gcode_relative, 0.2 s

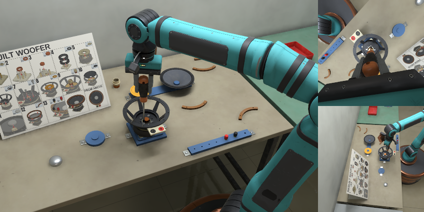R 388 281 221, -3 1 -100, 33 94 0, 33. Camera -450 467 901, 72 -21 -66, -25 -97 3

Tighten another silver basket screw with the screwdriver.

G91 G1 X-0.8 Y1.2 Z-0.1 A0.4 B-0.2 C23.9 S23.2
